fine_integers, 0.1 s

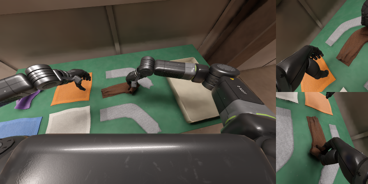R 397 28 879, -7 -15 -99, 48 86 -16, 2, tips 16 43 123, 19 61 126, 4 58 125, -12 53 122, -27 55 109. L 371 310 951, 0 0 -100, -100 10 0, 55, tips 15 -12 124, 21 -82 125, 4 -82 125, -13 -82 122, -28 -85 110. Base. Head 0 60. Camera 65 2 1406, 48 0 -88, 0 -100 0
39748,2843,87874,-7731,-29971,2482,221,1622,4252,12253,1894,6113,12576,354,5834,12495,-1248,5325,12210,-2747,5479,10936,37086,30955,95056,-21083,23286,-45,5508,1466,-1194,12410,2130,-8203,12518,385,-8201,12503,-1258,-8226,12154,-2771,-8478,10962,0,0,0,-1,10514

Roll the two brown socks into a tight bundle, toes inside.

40029,3483,87924,-7104,-29696,4116,10,1970,7029,10789,1962,3966,11703,435,4887,12047,-1239,5261,12188,-2740,5475,10937,37081,30973,95055,-21079,23282,-62,5533,1472,-1173,12410,2128,-8221,12519,387,-8208,12500,-1256,-8243,12156,-2761,-8477,10963,-6,-20,-1,1,10512
